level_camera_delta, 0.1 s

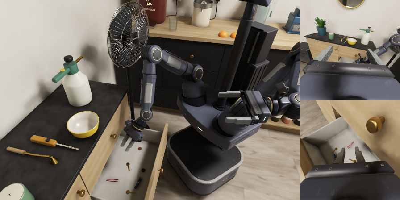R -142 873 636, -53 71 -45, -68 -4 74, 32. L 256 431 479, -99 7 8, 7 -5 100, 110. Camera 1110, 0 64 77, 100 0 0

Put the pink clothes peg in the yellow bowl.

R482548474500519501500 L500500500500500500500
